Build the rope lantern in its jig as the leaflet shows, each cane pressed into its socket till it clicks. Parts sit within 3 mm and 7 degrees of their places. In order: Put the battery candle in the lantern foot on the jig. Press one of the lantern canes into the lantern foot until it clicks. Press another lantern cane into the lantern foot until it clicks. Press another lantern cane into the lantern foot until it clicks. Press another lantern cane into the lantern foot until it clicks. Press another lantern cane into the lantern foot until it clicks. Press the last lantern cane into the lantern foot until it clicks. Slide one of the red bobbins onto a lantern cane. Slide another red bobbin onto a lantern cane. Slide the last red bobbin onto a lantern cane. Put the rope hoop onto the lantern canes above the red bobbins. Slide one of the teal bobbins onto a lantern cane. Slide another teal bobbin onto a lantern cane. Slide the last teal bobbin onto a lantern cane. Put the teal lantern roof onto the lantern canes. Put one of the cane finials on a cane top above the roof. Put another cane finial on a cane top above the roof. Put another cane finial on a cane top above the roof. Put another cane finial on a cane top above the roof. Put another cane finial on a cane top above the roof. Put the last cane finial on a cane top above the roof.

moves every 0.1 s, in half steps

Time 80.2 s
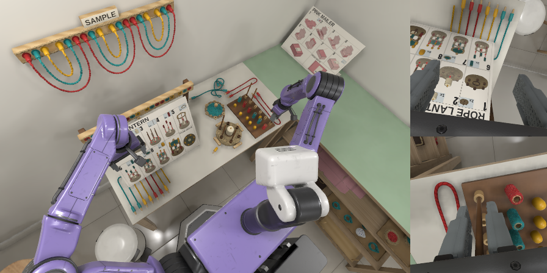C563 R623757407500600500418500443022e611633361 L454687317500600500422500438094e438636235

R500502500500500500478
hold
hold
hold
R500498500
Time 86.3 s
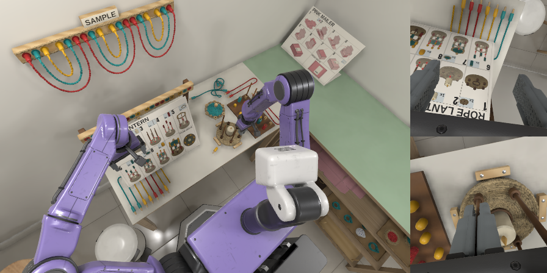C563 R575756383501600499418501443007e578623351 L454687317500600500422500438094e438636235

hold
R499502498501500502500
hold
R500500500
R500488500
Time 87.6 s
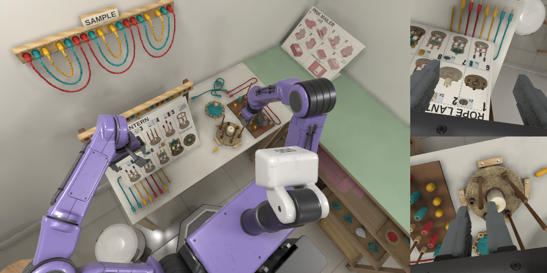C563 R575731385500600500418500443022e582611334 L454687316500600500422500438094e438636235

R546472624
R551496637
R555510640
R555518640
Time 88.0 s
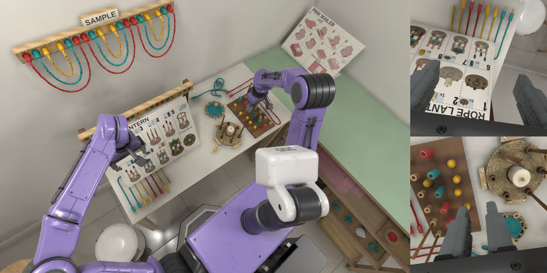C563 R582728404500600499418499443022e587615343 L454687317500600500422500438094e438636235

R557522639
R555524640
R555526640
R553526636
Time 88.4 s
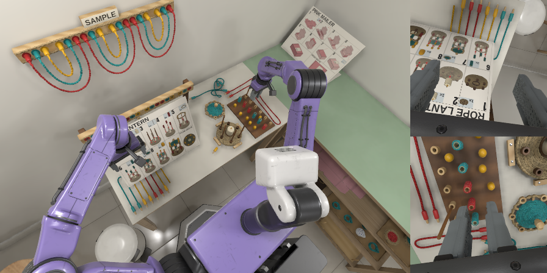C563 R590731425500600499418499443022e591626358 L454687317500600500422500438094e438636234

R549524625
R540518600
R530514574
R517508545
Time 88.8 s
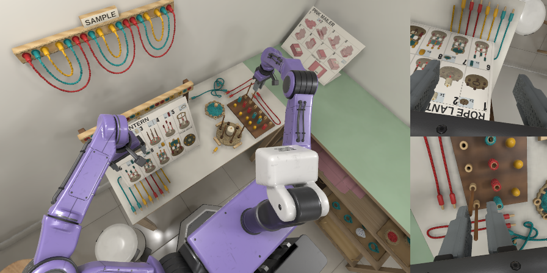C563 R597734441500600499418499443022e594639368 L455687317500600500422500438094e438636235

hold
hold
hold
hold
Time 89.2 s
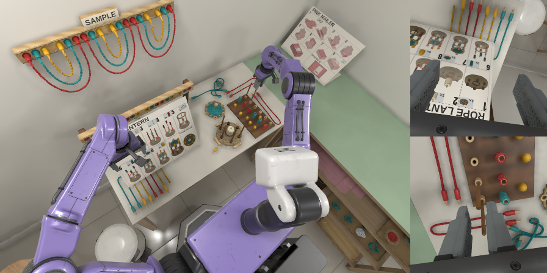C563 R598735444500600500418500443022e595642369 L454687317500600500422500438094e438636235

hold
R500514500
R500530500
R500558500
R500580500
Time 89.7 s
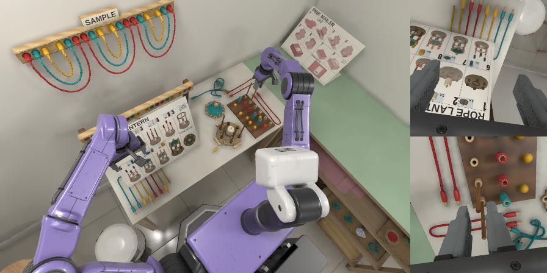C563 R598738444500600500418500443022e595644370 L454687317500600500422500438094e438636235

R501596502
R501600502
R500588500
R502570499
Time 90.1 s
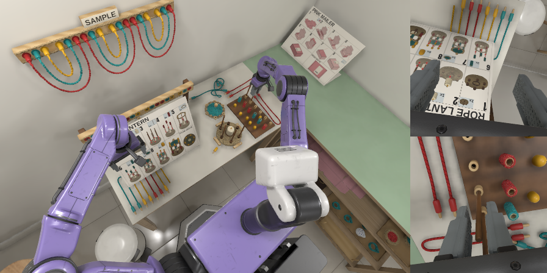C563 R598752444500600499418500443022e594652374 L454687317500600500422500438094e438636235

R502544499
hold
hold
R500502500500500500478
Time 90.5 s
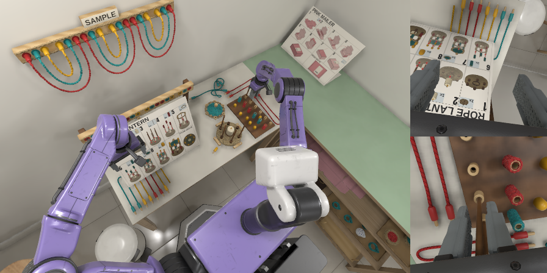C563 R598758444500600500418500443022e594655375 L454687317500600500422500438094e438636235

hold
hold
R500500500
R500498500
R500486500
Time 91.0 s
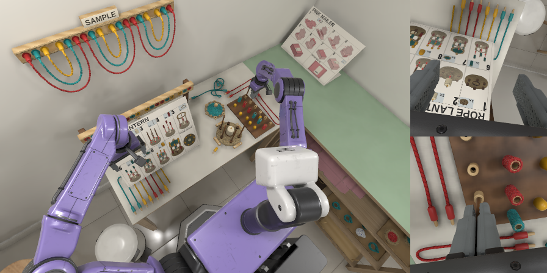C563 R598758444500600500418500443006e594656375 L454687317500600500422500438094e438636235

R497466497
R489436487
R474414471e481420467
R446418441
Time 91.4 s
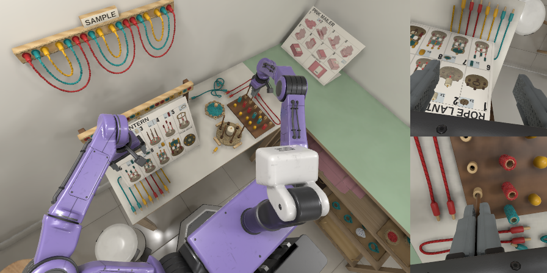C563 R597751443500600500418500443006e594650373 L455687317500600500422500438094e438636235

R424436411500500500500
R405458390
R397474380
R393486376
